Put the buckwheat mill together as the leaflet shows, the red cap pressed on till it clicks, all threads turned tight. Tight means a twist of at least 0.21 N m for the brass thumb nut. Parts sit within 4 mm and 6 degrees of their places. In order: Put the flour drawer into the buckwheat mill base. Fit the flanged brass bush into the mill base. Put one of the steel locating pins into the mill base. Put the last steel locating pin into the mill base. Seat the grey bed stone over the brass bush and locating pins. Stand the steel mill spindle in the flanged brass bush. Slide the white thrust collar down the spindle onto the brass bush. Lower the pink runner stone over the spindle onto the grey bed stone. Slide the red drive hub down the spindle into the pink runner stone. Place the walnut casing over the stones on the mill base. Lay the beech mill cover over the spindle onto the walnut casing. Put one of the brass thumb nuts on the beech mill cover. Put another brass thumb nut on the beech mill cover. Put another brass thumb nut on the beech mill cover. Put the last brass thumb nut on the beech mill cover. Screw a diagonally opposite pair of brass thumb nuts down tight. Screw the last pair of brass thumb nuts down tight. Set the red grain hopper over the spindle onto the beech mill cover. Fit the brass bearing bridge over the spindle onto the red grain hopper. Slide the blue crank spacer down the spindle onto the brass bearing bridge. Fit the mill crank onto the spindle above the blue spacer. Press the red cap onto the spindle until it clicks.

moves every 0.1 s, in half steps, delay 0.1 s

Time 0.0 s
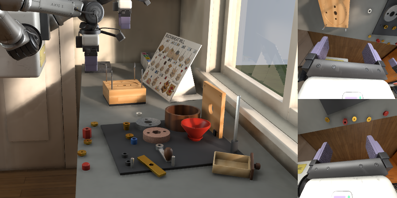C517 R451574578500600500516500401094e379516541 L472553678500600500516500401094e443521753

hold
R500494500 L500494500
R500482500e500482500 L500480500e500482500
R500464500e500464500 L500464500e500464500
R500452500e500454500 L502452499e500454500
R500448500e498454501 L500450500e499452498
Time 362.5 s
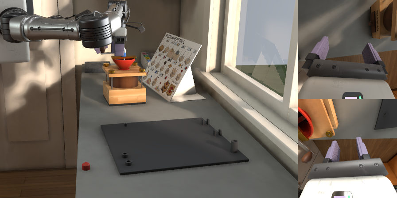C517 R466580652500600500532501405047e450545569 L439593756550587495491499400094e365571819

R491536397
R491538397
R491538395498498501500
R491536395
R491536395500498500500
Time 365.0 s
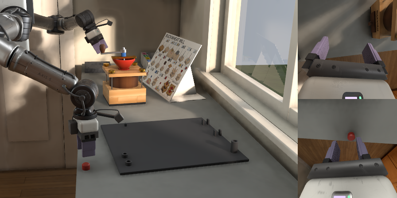C517 R454629522500600501541501409047e383544531 L439593756549587495491499400094e365570819

R499508494
hold
hold
hold
R503512501
R503526503
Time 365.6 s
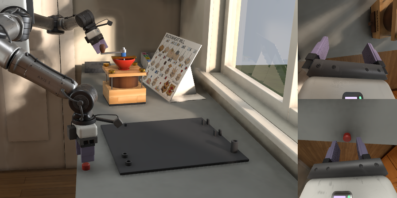C517 R454631521500600500541500409047e384545531 L439593756549587495491499400094e365570819

R503534503
R501532502
R500526500
R500518500
R500510500
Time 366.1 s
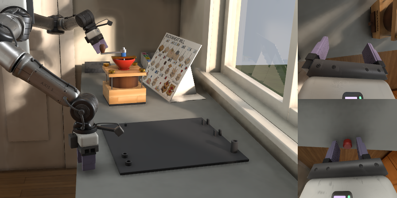C517 R454638521500600500541500409047e388546532 L439593756549587495491499400094e365570819

hold
hold
R499500498500500500460
R500500500500500500460
R500500500500500500460
hold
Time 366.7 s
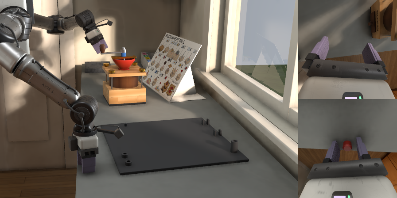C517 R454639521500600500541500409040e388546532 L439593756549587495491499400094e365570819

R500500500500500500460
hold
hold
hold
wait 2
R500480500
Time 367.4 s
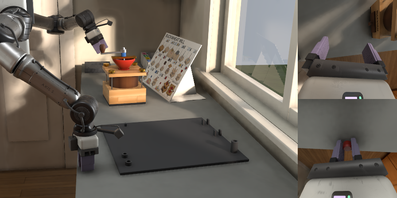C517 R454639521500600500541500409023e388546532 L439593756549587495491499400094e365570819

R501462506e477496497
R501454528e472494497
R505456555500498500500e475492498
R507456580e484494498
R509456594501498502500
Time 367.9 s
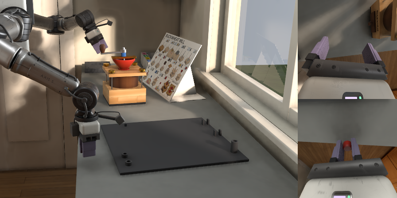C517 R455628531500600500541499409023e382544531 L439593756550587495491499400094e365570819

R510456601503498501500
R510458601
R508460602500498500500
R509462603500496500500
R509462603e533510505
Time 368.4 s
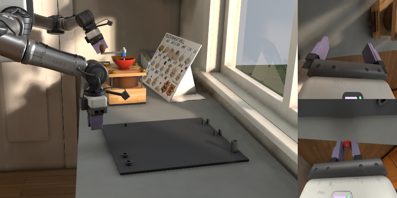C517 R458617558500600500543500410023e385543531 L439593756549587495491499400094e365570819

R510462603e540514506
R510462603500498500500
R510462603
R509462603503496501500
R508460602
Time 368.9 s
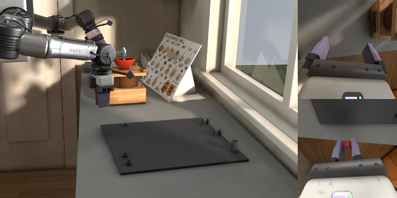C517 R460607585500600500545500411023e398546534 L440593756549587495491499400094e365570819

R510460601
R510462603500498500500
R510462603
R509462603500496500500
R508460602e591502552
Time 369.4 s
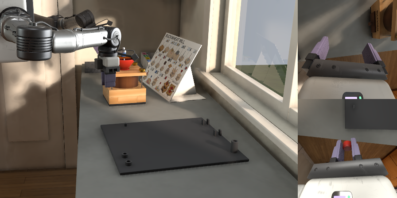C517 R463596612500600500547500412023e420548543 L440593756549587495491499400094e365570819

R509460603e591496558
R510462603500498500500e591492567
R510462601e585492574
R510460601500498500500e580488583
R509462603e577488584
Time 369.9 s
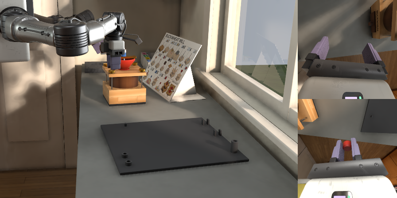C517 R465586640500600499548500412023e444546561 L440593756549587495491499400094e365570819

R509462603502498499500e568482590
R509462603503496501500
R510462601
R508460602500498500500
R509464603
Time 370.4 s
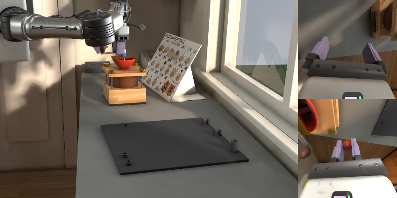C517 R468575667500600500550500413023e460542586 L440593756549587495491499400094e365570819

R509466603500498500500
R509474599502498499500
R508482593502498499500e519482592
R507498580502498499500e512488578
R506510563
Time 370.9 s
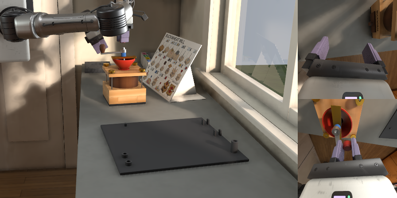C517 R470570692499600500552500414023e467537611 L440593756549587495491499400094e365570819

R504520538
R501524517
R500516504500498500500
hold
hold
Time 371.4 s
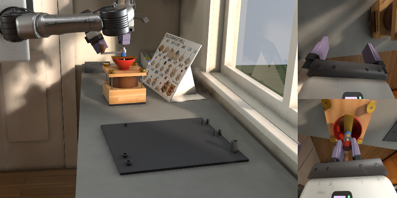C517 R470574697500600500552501415023e467539616 L439593756549587495491499400094e365570819

R499506498
R499512498
R499514498
R499510498
R500510500
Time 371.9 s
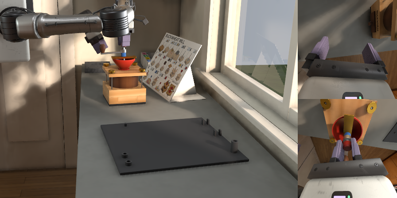C517 R470576697500600500552501415023e467540616 L439593756549587495491499400094e365570819

R500510500
R498512501498500501500
R500514500
R500510500
hold
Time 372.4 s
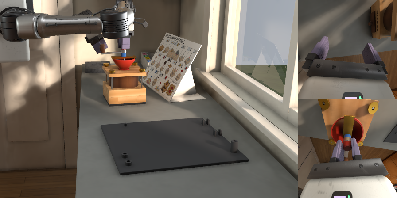C517 R470579697499600500552500415023e468542616 L440593756549587495491499400094e365570819

hold
R500508500
R500512500
R499516498
R497516499
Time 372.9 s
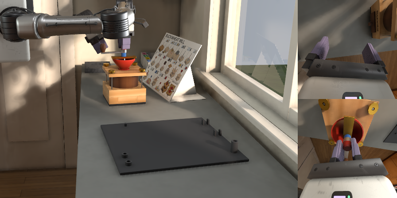C517 R470579697500600500552500415023e468542616 L440593756550587495491499400094e365570819

R497518499
R497516499
R497510499
R497504499
R497498499
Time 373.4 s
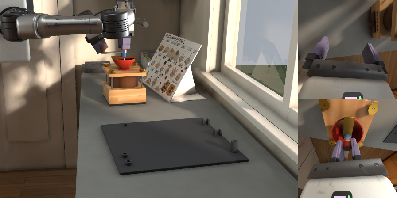C517 R470579697500600500552500415023e468542616 L440593756549587495491499400094e365570819

R497492499
hold
R500494500
hold
hold
R503504501
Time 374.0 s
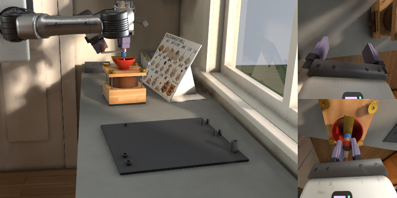C517 R470578697500600500552500415023e468542616 L439593756549587495491499400094e365570819

R503508501
hold
hold
R500502500500500500512
hold
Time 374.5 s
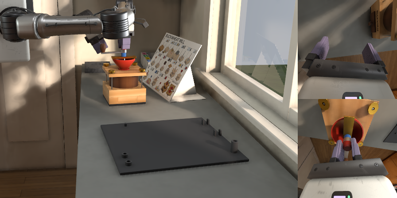C517 R470579697499600500552500415023e468542616 L440593756549587495491499400094e365570819

hold
hold
R500496500500500500525
R501480497
R500462489
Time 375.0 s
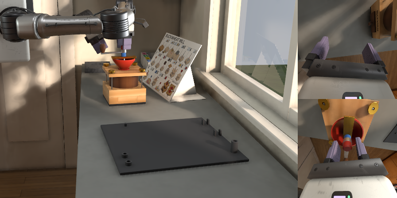C517 R470578697499600500552500415052e468541616 L439593756549587495491499400094e365570819

R495454465
R492454438
R491462414e484478420
R489470406
R490476408500500500500
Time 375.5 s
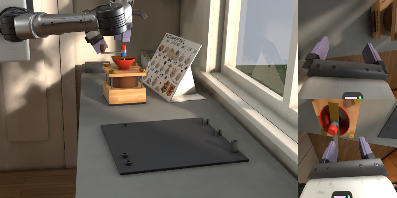C517 R469568683500600500552500415060e466537605 L440593756550587495491499400094e365570819

R490478417
R491480430
R495484443
R497488458
R496492471
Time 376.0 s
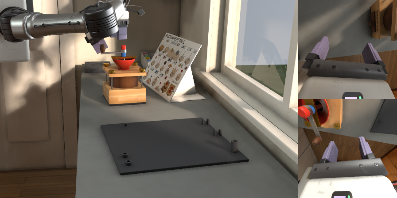C517 R466562663500600500552500415060e458536584 L439593756549587495491499400094e365570819

R498496486
hold
hold
hold
hold
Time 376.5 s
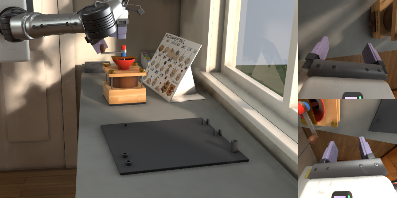C517 R466561661500600500552500415060e457536582 L439593756549587495491499400094e365570819

hold
hold
hold
hold
hold
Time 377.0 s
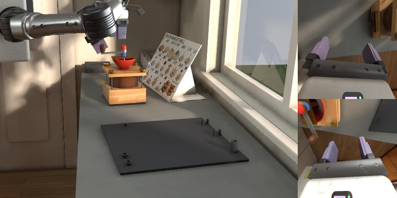C517 R466562661500600500552500415060e457536582 L439593756549587495491499400094e365570819

done
